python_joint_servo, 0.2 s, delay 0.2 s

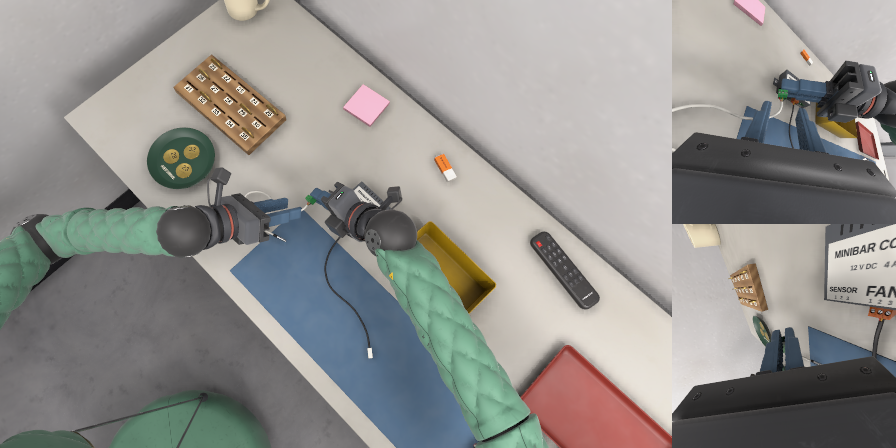R joints 81 41 -90 105 -68 35 51, 773 34 78, 8 82 -56, -2 -56 -83, 6. L joints 33 32 -38 132 -157 75 67, 711 61 101, 77 -40 -50, -12 -86 50, 36. Torso joints 611. Camera 507 -217 1012, 24 19 -95, 60 -80 -1
right.servo_j([1.414, 0.714, -1.574, 1.828, -1.195, 0.618, 0.888])
right.gripper.move(0.006)
left.servo_j([0.568, 0.563, -0.656, 2.306, -2.738, 1.313, 1.164])
left.gripper.move(0.036)
torso.move(0.611)

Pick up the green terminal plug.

right.servo_j([1.393, 0.739, -1.572, 1.864, -1.210, 0.524, 0.949])
right.gripper.move(0.000)
left.servo_j([0.568, 0.563, -0.656, 2.306, -2.737, 1.315, 1.163])
